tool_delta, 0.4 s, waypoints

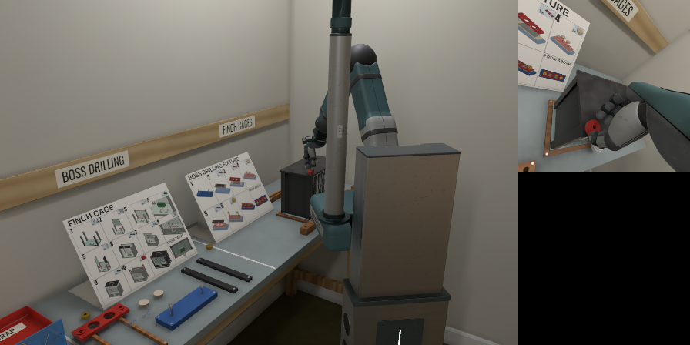R 211 540 1715, 1 100 0, -26 0 97, 24, tips 15 27 125, 21 66 126, 4 66 125. Base. Camera 798, -1 31 95, 100 2 0

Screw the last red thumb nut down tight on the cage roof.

R486495486524462433478t500509498i500491499m500494499 B500500500
